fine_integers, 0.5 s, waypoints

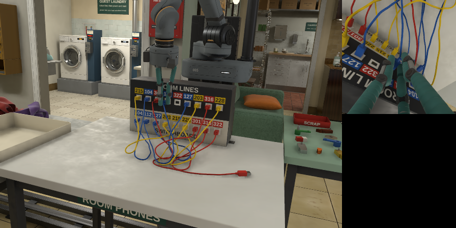R 426 -72 156, -13 -3 -99, 97 -21 -12, 19. Base. Camera 1434 292 396, -92 -30 -26, -32 94 5
42613,-7246,15563,-23884,-19338,1835,1851,0,0,0

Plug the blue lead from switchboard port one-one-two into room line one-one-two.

41280,-7188,15570,-23665,-19619,1830,998,3,3,1
